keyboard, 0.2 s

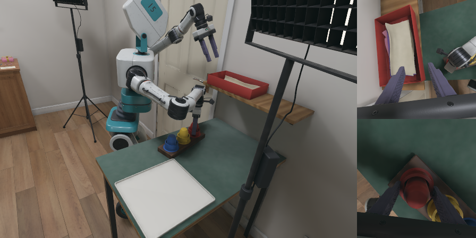R 149 661 1091, 0 100 0, -9 0 -100, 74. L 215 233 1188, 46 88 -14, -73 28 -63, 55. Base. Camera 723, 4 48 88, 100 -8 0

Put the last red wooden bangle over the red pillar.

R> z16
